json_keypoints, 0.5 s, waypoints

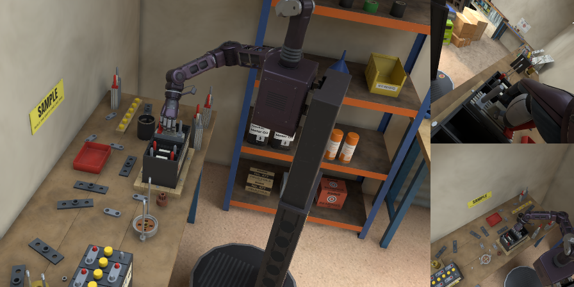R 438 8 987, 0 0 -100, -32 95 0, 6, tips 13 31 104, 18 49 105, 3 49 105, -11 48 102, -23 45 92. Base. Camera -167 1325 2011, 24 -77 -59, -91 -39 13
{"arm": {"points": [438.4, 8.0, 1107.1, 442.6, -4.3, 987.2, 434.3, 20.1, 987.1], "thumb": [12.7, 30.6, 104.0], "index": [18.4, 49.3, 105.5], "middle": [3.5, 48.7, 104.8], "ring": [-10.5, 48.1, 102.3], "little": [-23.1, 45.5, 92.2]}, "base": [0.0, 0.0, 0.000]}

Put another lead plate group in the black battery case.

{"arm": {"points": [437.4, 7.0, 1071.0, 440.9, -2.9, 951.1, 434.4, 16.1, 951.0], "thumb": [15.7, 64.6, 83.9], "index": [16.5, 26.1, 93.3], "middle": [4.0, 38.0, 99.2], "ring": [-10.5, 45.0, 101.3], "little": [-23.0, 45.4, 92.2]}}
